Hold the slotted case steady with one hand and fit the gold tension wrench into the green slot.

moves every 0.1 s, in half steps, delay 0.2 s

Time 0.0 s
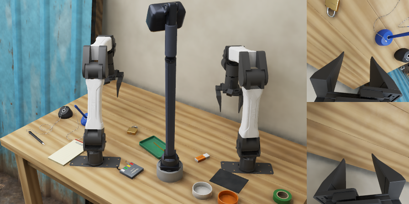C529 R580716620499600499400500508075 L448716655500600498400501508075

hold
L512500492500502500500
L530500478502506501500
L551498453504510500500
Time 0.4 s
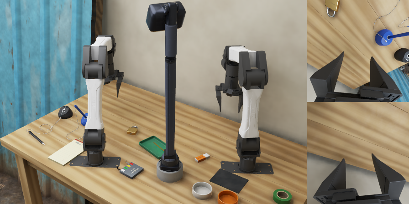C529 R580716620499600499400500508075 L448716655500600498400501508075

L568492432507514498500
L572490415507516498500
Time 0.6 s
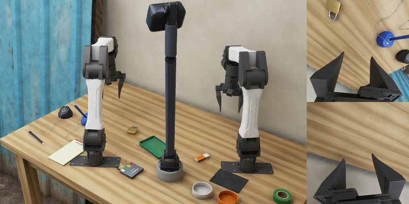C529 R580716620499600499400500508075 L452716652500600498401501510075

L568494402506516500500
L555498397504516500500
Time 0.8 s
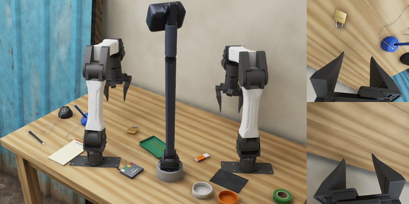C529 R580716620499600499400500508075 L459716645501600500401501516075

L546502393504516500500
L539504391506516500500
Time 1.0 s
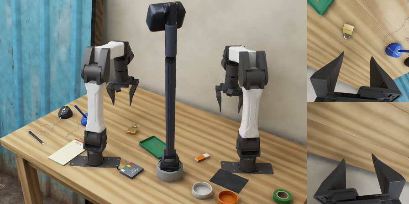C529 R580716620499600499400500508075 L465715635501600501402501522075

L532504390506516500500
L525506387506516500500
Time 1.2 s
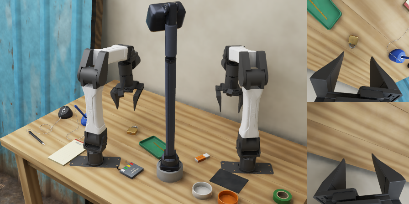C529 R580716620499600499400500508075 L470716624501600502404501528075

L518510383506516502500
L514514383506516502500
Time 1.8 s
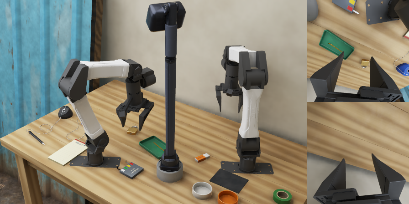C529 R580716620499600499400500508075 L477718593502600507410499543075

L498538379505516504500
L492544394506516502500
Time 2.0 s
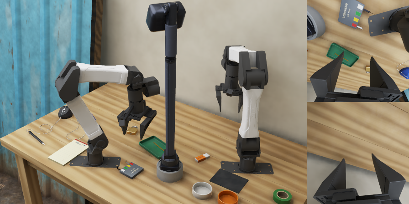C529 R580716620499600499400500508075 L479721579503600509413498550075

L489548412507516503500
L491548436507514505500
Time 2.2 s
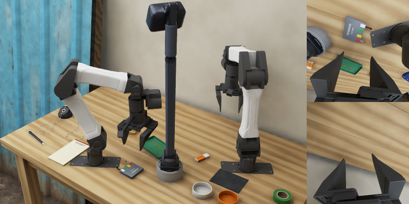C529 R580716620499600499400500508075 L479725566503599510416497555075

L493544458505512504500
L493532480504508501500
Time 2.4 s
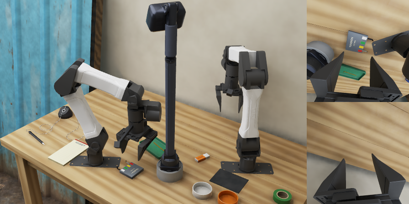C529 R580716620499600499400500508075 L478729558503599512420495559075

hold
L498508499
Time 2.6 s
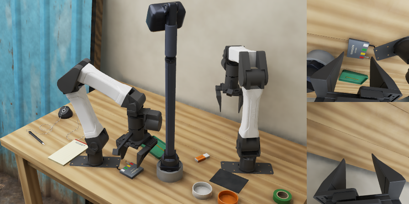C529 R580716620499600499400500508075 L477732555503599513421494562075

hold
hold
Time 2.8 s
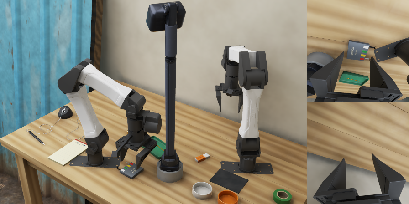C529 R580716620499600499400500508075 L477733554503599513422494563075

L500512504504502500500
L503524510509502499500
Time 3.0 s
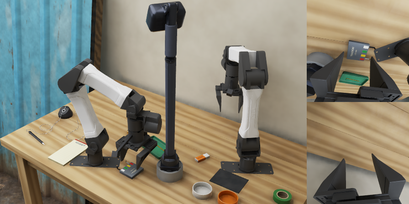C529 R580716620499600499400500508075 L477734554503599513422494563075

L502532512509502499500
L500530506
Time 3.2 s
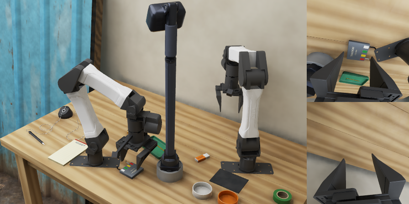C529 R580716620499600499400500508075 L477735555504599515423493563075

L497528501503502499500
L498526499
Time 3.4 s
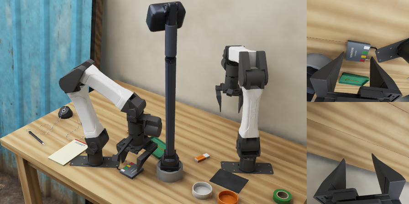C529 R580716620499600499400500508075 L478737555504599517423492563075

L497524501
L497520501
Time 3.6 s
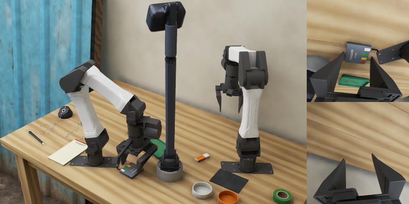C529 R580716620499600499400500508075 L478740555505598517423493564075

L497516501
hold
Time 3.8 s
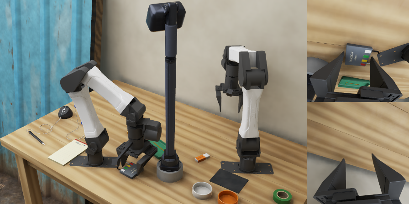C529 R580716620499600499400500508075 L478742555505598517423493564075

hold
L497506501502500501485
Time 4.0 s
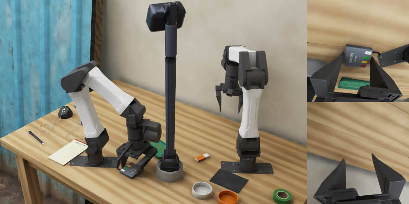C529 R580716620499600499400500508075 L478742555505598517423493564075

hold
hold
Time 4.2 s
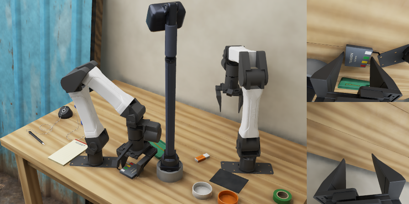C529 R580716620499600499400500508075 L478742555505598517423493564075

hold
hold
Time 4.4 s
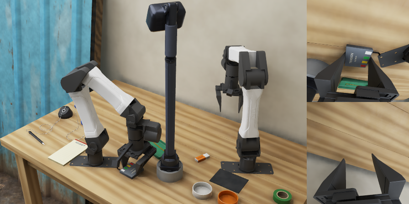C529 R580716620499600499400500508075 L478742555505598517423493564065

L497506503502500501494
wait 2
L499494508501510503500
L502480516500520504500
L512466530499530504500
L524460544497536503500
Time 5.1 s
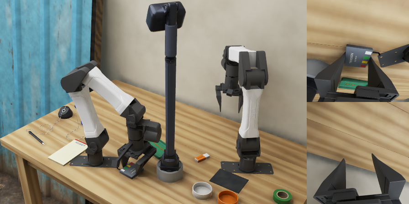C529 R580716620499600499400500508075 L477742556505598517425492566065

L526462553497540503500
L527466558497542503500
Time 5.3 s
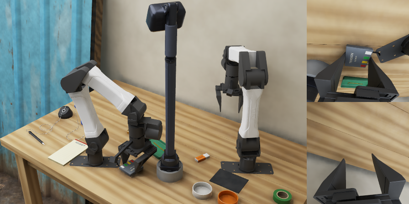C529 R580716620499600499400500508075 L478740559503599517432490573065

L531468568500546500500
L536470579505546498500
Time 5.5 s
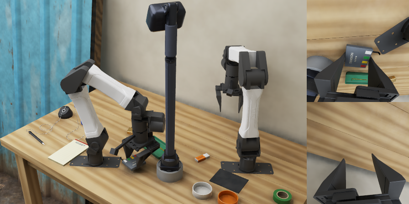C529 R580716620499600499400500508075 L479737563503599513442491581065

L528480577506544502500
L522488575504544506500
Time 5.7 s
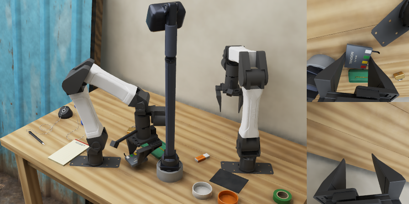C529 R580716620499600499400500508075 L481736566504599510451493587065

L523492572500544504500
L529492569499542502500
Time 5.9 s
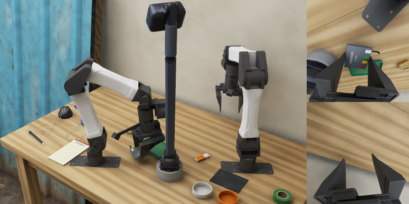C529 R580716620499600499400500508075 L486733575507599510468493595065

L531492568499542502500
L531492568498542499500
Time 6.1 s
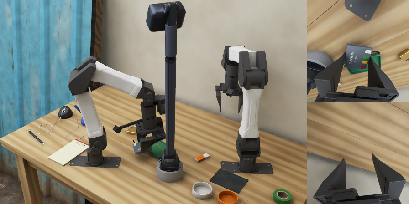C529 R580716620499600499400500508075 L487732582506599509483492598065

L531496568498542499500
L529498567498542499500
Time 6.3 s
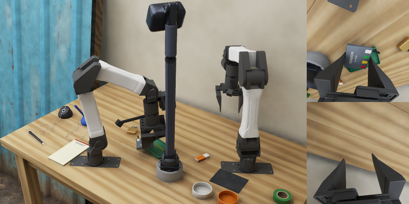C529 R580716620499600499400500508075 L490731588506599508498492600065

L528500565498542499500
L529502567498544499500
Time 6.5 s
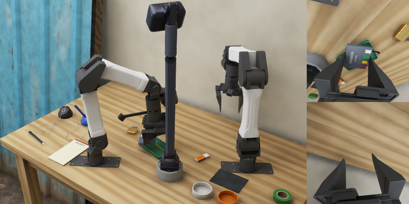C529 R580716620499600499400500508075 L492731595507600506512493599065

L531502568499542497500
L531504568499542497500
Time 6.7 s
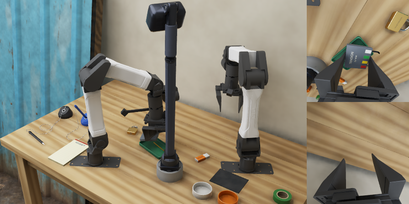C529 R580716620499600499400500508075 L495731601507600504527494596065

L531506568499542497500
L531510568499542497500
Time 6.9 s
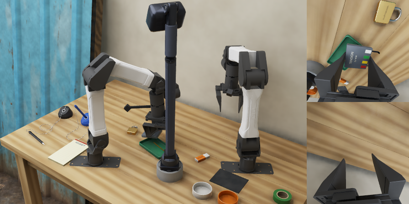C529 R580716620499600499400500508075 L497732607507600503541495591065

L531512568500542496500
L529514567500542496500
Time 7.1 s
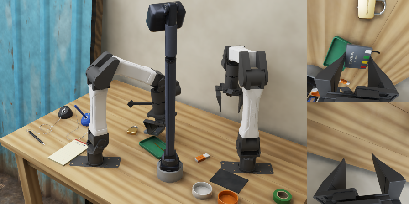C529 R580716620499600499400500508075 L499732613508600501553495584065

L526516560500542496500
L524518553500542496500
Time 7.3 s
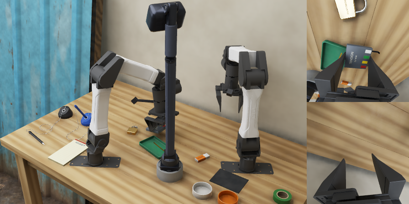C529 R580716620499600499400500508075 L502734619508600499565495576065

L519518540500536496500
L515518532500528496500
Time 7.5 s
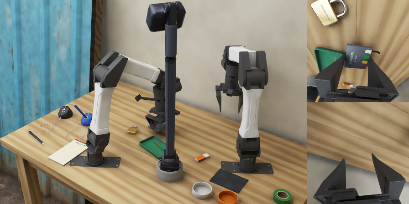C529 R580716620499600499400500508075 L504735625509600498575495566065

L512520524499516497500
L510524519
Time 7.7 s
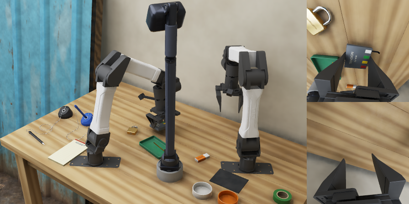C529 R580716620499600499400500508075 L506737629509599496583494555065

L503528508498502499500
L498528499496500500500
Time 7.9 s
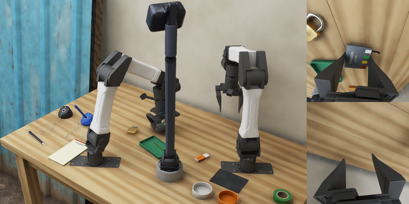C529 R580716620499600499400500508075 L506739631509599495587495550065

L493526495
hold
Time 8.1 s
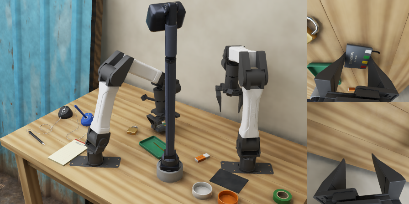C529 R580716620499600499400500508075 L507741632510599495587494549065

hold
L497518492510500508500
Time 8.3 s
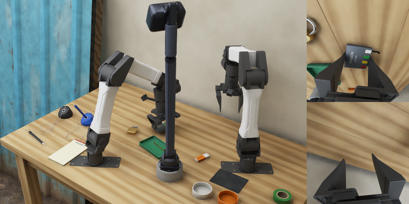C529 R580716620499600499400500508075 L507741632510599495587494549065

L502510494523502513510
L501506496520500510500
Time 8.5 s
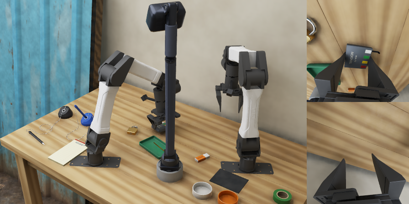C529 R580716620499600499400500508075 L507741632510599495587494549065

L501502498
L506490500503500499500
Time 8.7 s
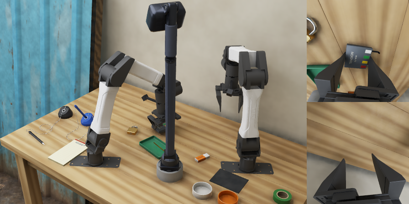C529 R580716620499600499400500508075 L508742632506600503587493548073

R496500499 L507476503503500497500
R480500490500506500500 L507458503503500497500
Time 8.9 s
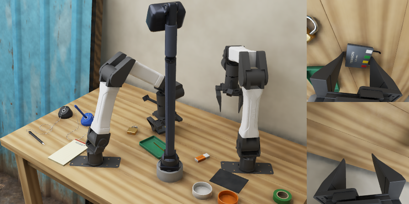C529 R580716620499600499400500508075 L507742631504600506587493548075

R461500480500512500500 L507442503
R434500465500516500500 L507440503
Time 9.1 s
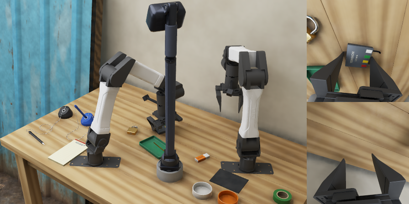C529 R580716620499600499400499507075 L507741631504600506587494548075

R412500455503520499500 L506448502502500494465
R402498449503522499500 L500466500500500485500
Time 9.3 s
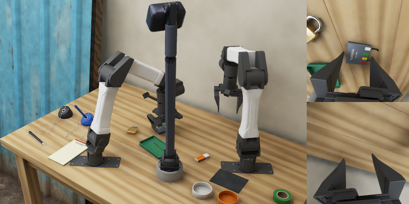C529 R577717619499600498401500511075 L508737631504600506587494548075

R405500447503522499460 L494480498496500473460
R406504448503522499460 L489490496495498464460
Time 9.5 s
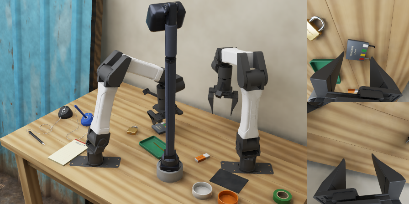C529 R568717615500600498402500518075 L508733632505600506587493548066

R409508447500522500460 L484498496493498463474
R405512447500522500465 L485506494493498463500
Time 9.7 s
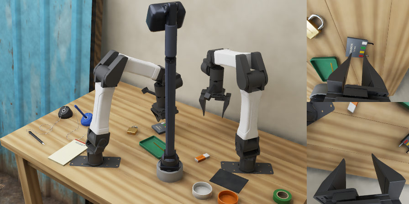C529 R560716611500600499403500524075 L508731631511599505587488548034

R405516447503522499500 L487512495493498463500
R406526444501522498500 L488516493493500463500
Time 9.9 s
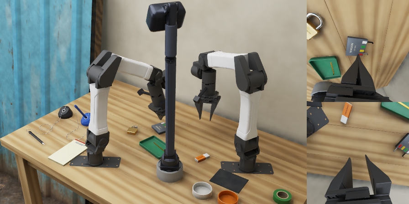C529 R548717605500600499406500533033 L506731631526597502584477550000

R412536444497522497500 L487518495494500465500
R415546447497524497500 L491512496496500477500
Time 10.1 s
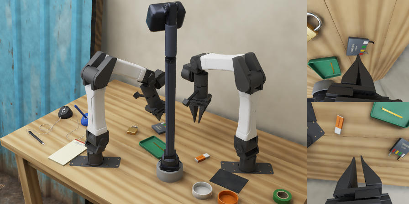C529 R540718602499600500408499539016 L505732631534594500581470551000

R418554453500524496500
R430560460499522497500
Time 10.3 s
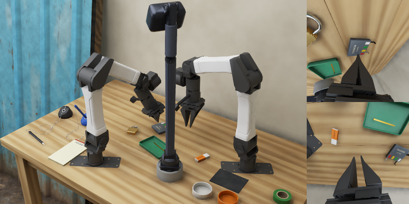C529 R528720596498600500412498547016 L504735630548588497575461553000

R444562467499522497500
R462556476499518497500
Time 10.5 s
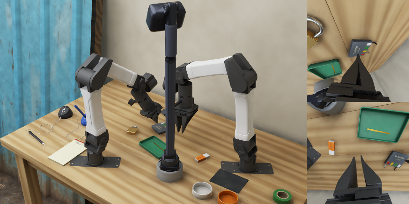C529 R520725591500600500416500554016 L503735630551586497574459553000

R478544485499514497500
R491528490499508497500
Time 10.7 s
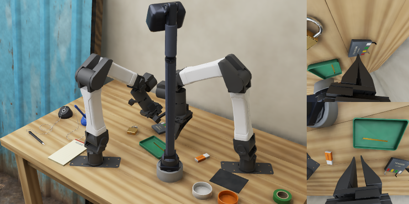C529 R513731588499600500421499561016 L503735630551586497574459553000

R498516495
hold
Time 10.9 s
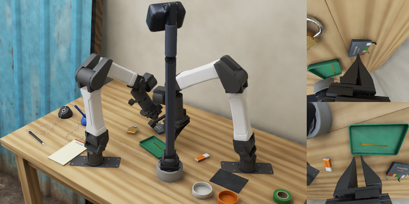C529 R510734587499600500424499565016 L503735630551586497574459553000

hold
R486504492503502503500 L501514498502500501500
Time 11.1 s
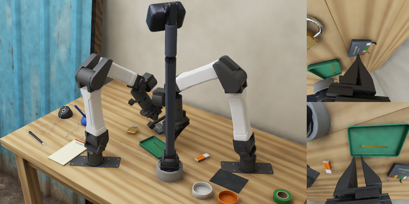C529 R510735587499600500425499566016 L503735630551586497574459553000

R474504485507502509500 L500530496501500503500
R471514482507500509500 L489544489499498508500
